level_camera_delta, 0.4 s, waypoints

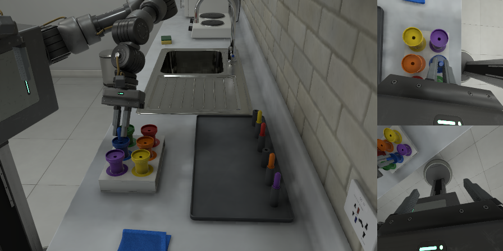R -387 264 650, 0 100 0, -40 0 -92, 110. L -201 484 825, -12 85 -51, -97 0 23, 13. Base. Camera 606, -1 49 87, 100 2 0

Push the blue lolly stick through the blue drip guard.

R500500500 L499506500500500500515 B500500500
